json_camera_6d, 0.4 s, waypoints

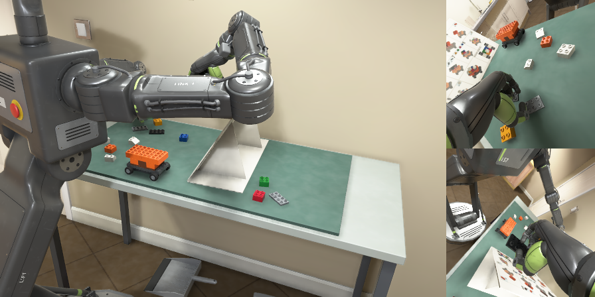R -51 -155 1089, 0 83 56, -95 -17 26, 7, tips 18 31 106, 18 63 108, 7 44 65, -10 42 58, -21 41 52. L -346 -111 1608, -4 90 44, -40 -42 81, 12, tips 18 -28 106, 18 -66 107, 7 -44 74, -10 -40 66, -21 -39 60. Base. Camera 693, 4 -89 -45
{"right": {"position": [-0.051, -0.155, 1.089], "rotation": [-0.308, 0.538, -0.785, -0.951, -0.170, 0.257], "gripper": 0.007, "thumb": [0.018, 0.031, 0.106], "index": [0.018, 0.063, 0.108], "middle": [0.007, 0.044, 0.065], "ring": [-0.010, 0.042, 0.058], "little": [-0.021, 0.041, 0.052]}, "left": {"position": [-0.346, -0.111, 1.608], "rotation": [-0.917, 0.141, -0.374, -0.397, -0.423, 0.815], "gripper": 0.012, "thumb": [0.018, -0.028, 0.106], "index": [0.018, -0.066, 0.107], "middle": [0.007, -0.044, 0.074], "ring": [-0.010, -0.040, 0.066], "little": [-0.021, -0.039, 0.060]}, "base": [0.000, 0.000, 0.000]}

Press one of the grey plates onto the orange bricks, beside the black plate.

{"right": {"position": [-0.051, -0.155, 1.088], "rotation": [-0.309, 0.539, -0.784, -0.951, -0.171, 0.257], "gripper": 0.004, "thumb": [0.018, 0.034, 0.105], "index": [0.019, 0.059, 0.106], "middle": [0.007, 0.044, 0.065], "ring": [-0.010, 0.042, 0.057], "little": [-0.021, 0.041, 0.052]}, "left": {"position": [-0.346, -0.111, 1.608], "rotation": [-0.917, 0.142, -0.374, -0.397, -0.423, 0.814], "gripper": 0.012, "thumb": [0.018, -0.028, 0.106], "index": [0.018, -0.066, 0.107], "middle": [0.007, -0.044, 0.074], "ring": [-0.010, -0.040, 0.065], "little": [-0.021, -0.039, 0.060]}, "base": [-0.005, 0.038, -0.081]}
